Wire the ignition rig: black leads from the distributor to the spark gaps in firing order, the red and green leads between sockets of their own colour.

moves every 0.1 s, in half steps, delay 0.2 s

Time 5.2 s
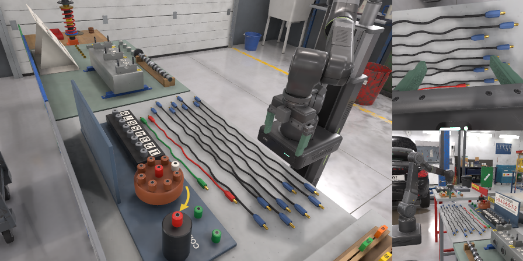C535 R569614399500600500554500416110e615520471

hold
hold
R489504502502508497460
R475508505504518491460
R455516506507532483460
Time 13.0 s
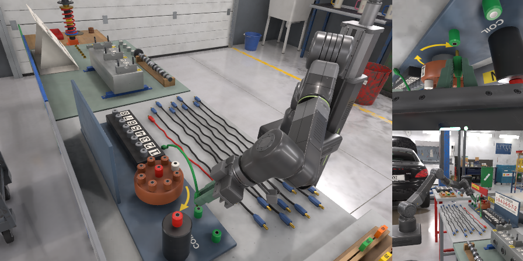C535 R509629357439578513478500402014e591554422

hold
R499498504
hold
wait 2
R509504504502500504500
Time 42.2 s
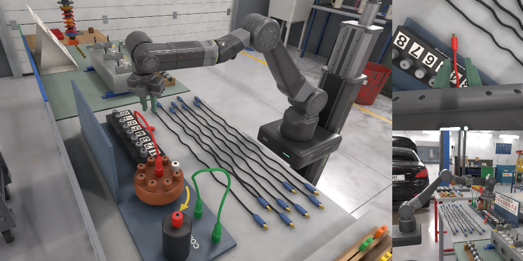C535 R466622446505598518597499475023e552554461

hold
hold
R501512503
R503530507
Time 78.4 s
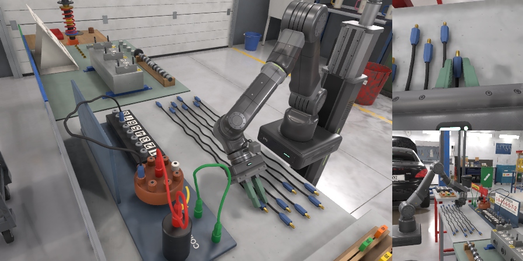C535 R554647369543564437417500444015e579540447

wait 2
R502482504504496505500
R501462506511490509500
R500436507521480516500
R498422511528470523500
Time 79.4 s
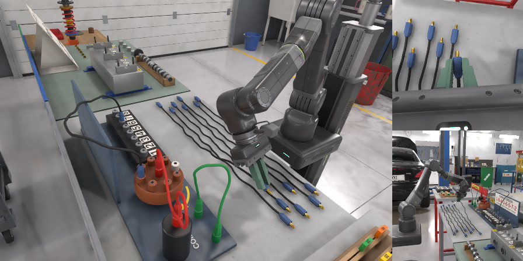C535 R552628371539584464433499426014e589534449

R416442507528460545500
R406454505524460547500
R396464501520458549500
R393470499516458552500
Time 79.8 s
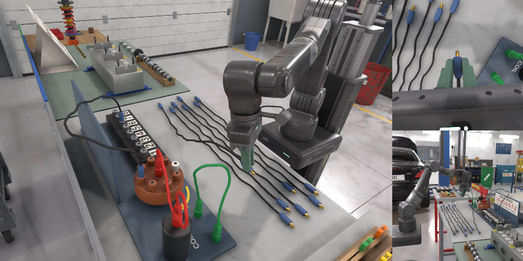C535 R537614372516598493459500409014e591536444

R391476495511458553500
R388480491508458553500
R386486487504456553500
R388490481501456553500
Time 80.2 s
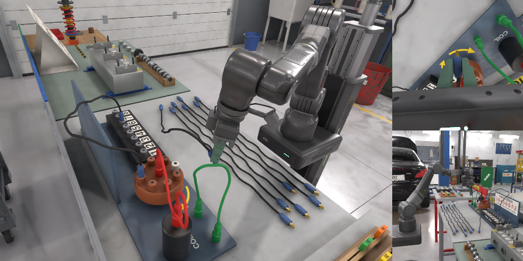C535 R515608371480598502488500401014e589541438

R393498477496460553500
R401508473494462546500
R420520476494470534500
R442530483495480523500
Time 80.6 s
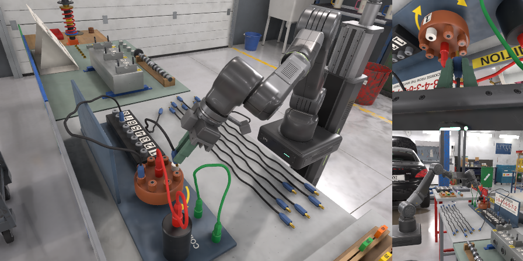C535 R491607366446584491518501402014e586543437

R466530490496490514500
R485524497
R497512501
hold
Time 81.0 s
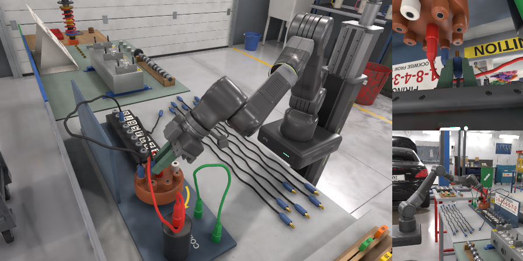C535 R481612363436575482530502404014e581546436

R501500503
hold
hold
hold
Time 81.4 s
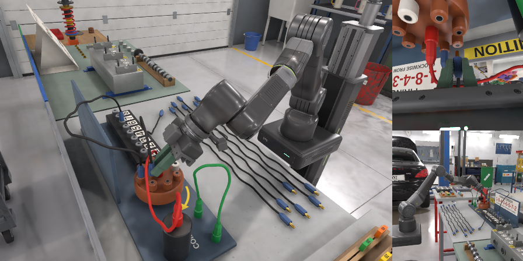C535 R480613363436575481530502404014e581546436

hold
hold
hold
R502504501501500498500
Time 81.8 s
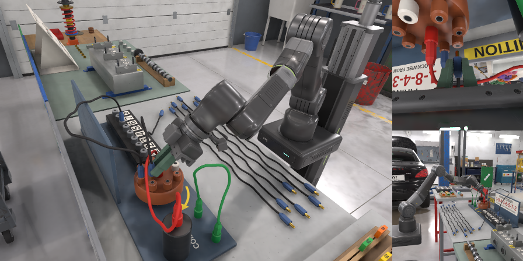C535 R480613363436575481530502404014e581546436

R500510500
R500514500
R502512501
R501512503
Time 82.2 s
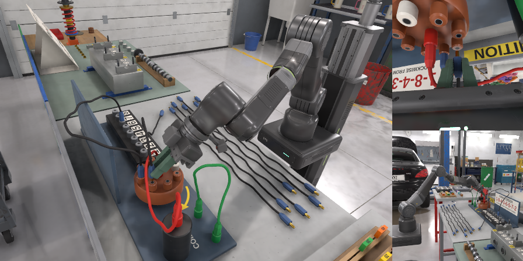C535 R480615362437575482530502404014e580547436

R501516503
R501520503
R501528503502500497500
R499536502
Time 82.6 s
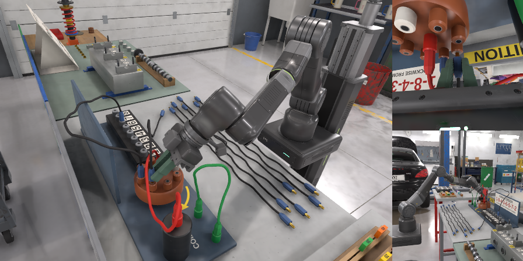C535 R480617362436575482530502405014e580548435

R499538502502500494500
R499546502503500492500
R499552502
hold
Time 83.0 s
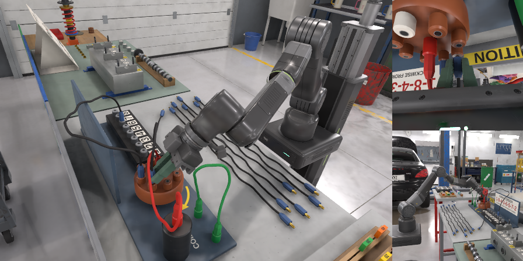C535 R480619362436574481530502405014e580548435

R499544502
R499532502
R499518502503500492500
R501506503502500494500
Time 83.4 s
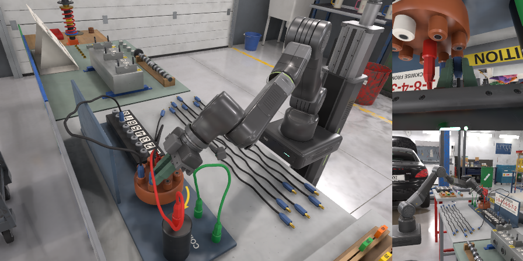C535 R480620362436574481530502405014e579549434

R501496503501502498500
R501494503
R501494503500500500500
hold
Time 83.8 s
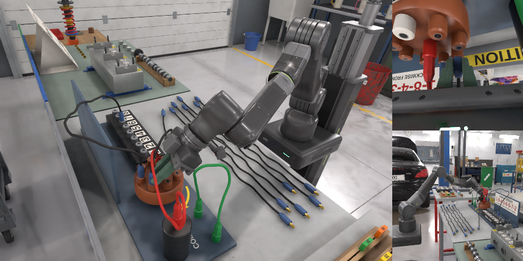C535 R480620362437575482530502404014e580548435

hold
hold
hold
hold
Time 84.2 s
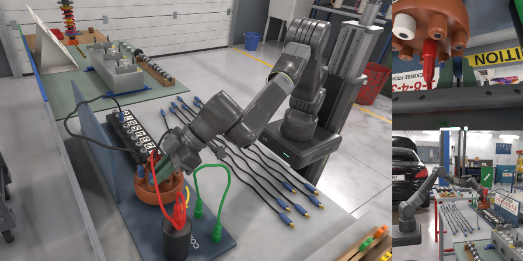C535 R480620362437576482530502405014e580548435

hold
R501498503500500500500
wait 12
R501498503500500500510
R501498503500500500509
hold
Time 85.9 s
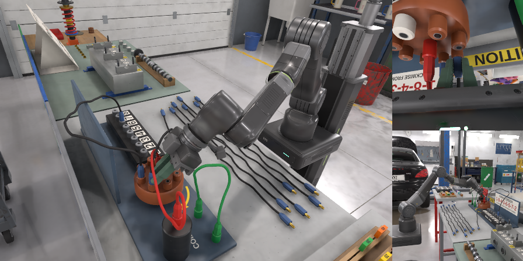C535 R480620362437576482530502405014e580548435

hold
R505492503
R514482504
R531464511501496498500
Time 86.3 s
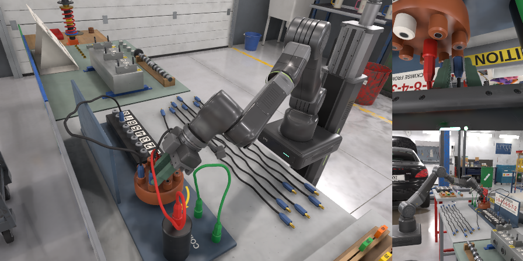C535 R480620362437576482530502405023e580548435

R552446523504490491500
R570434539508482481500
R581434556512470472500
R584444572517462463500
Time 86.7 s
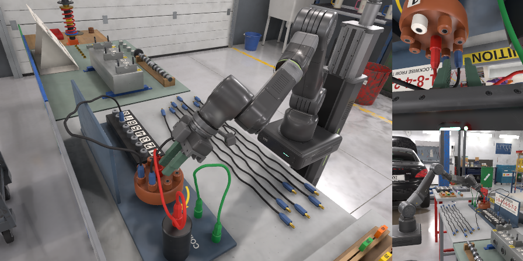C535 R488611365441579480535502406023e584543439

R581456587524458461500
R571472602528456461500
R553488616530454462500
R528506624534454463500
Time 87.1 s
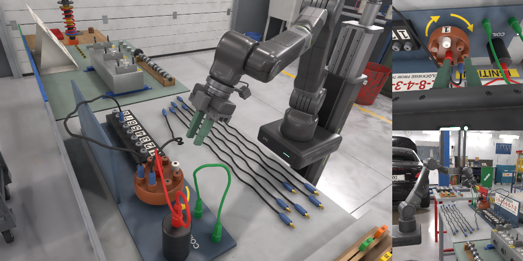C535 R506601381469593480560503420023e592532452

R503522626536456467500
R484536626540456472500
R469544623543454475500
R457548620544454477500
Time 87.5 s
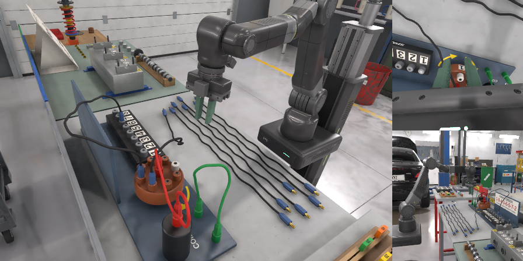C535 R510603407497600498583502444023e589530459

R449550617545456482500
R444552614547456488500
R442552613549454491500
R438554612549454494500
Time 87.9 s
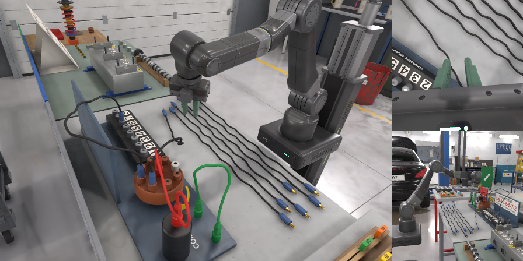C535 R500613431506595530597501476023e577536457

R437552610549454499500
R439552606548456503500
R444550600543460507500
R452546583534468506500
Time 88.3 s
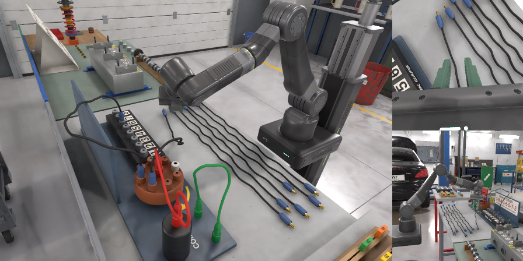C535 R487624454494579561600500509023e568542455

R468536560521478504500
R483524537512488503500
R493510517
hold
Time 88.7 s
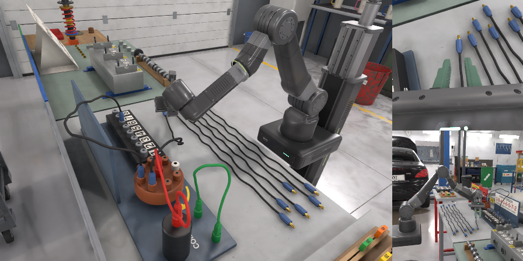C535 R479633470479565573596499529023e562546457

hold
hold
R504506505502500501500
R504516512505500503500
R501526524509502504500
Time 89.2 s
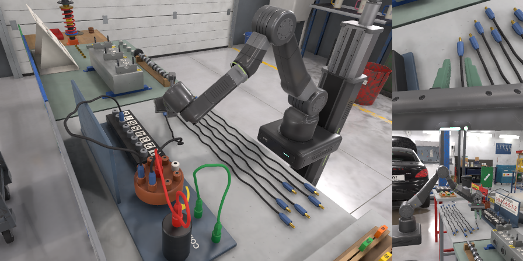C535 R478634471477563574596500530023e561546458

R497534537511504505500
R494536546511502505500
R491532549509502504500
R489528546506502502500
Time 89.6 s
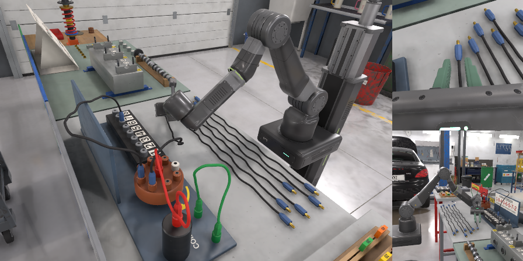C535 R478640477477557579596500528023e558549457

R489524538
R494516527
R498510518
hold
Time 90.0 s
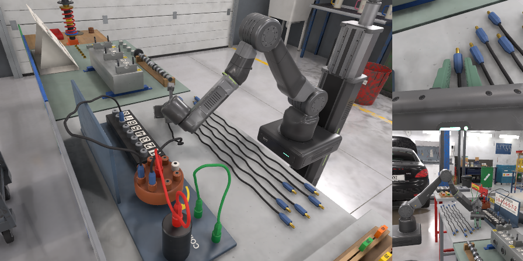C535 R475646486477554581596500527023e553553460

hold
hold
R502498501500500500477
hold
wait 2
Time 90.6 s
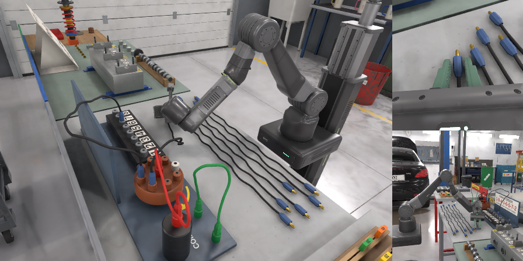C535 R475647488477554581596500527023e552553461

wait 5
R503498499
hold
hold
R503498499
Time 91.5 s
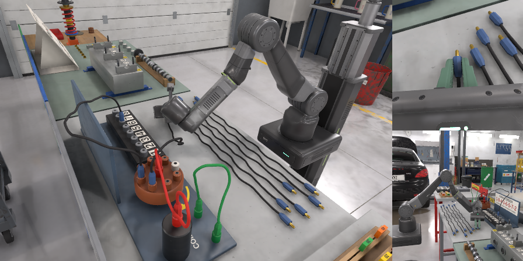C535 R475647487477554581596500527014e552553461

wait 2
R503486499494504498500
R503468495487508498500
R506450487473516497500
R509442475461526493500
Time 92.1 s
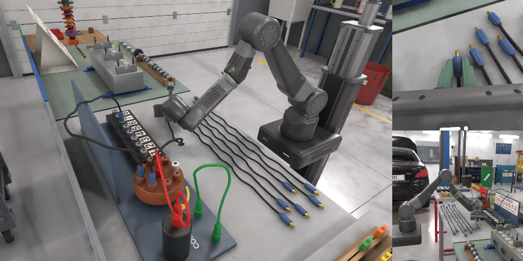C535 R475645487479557580597500525014e552553461

R510442456451532494500
R508448438447534496500
R508452426445534500500
R508458419444534501500
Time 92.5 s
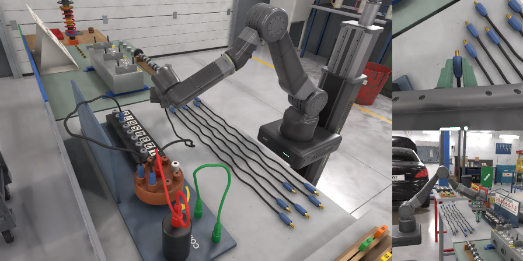C535 R477634480495579562600502506014e558546465

R506462415443534506500
R502464413446536510500
R499466411445536514500
R493466409446536517500
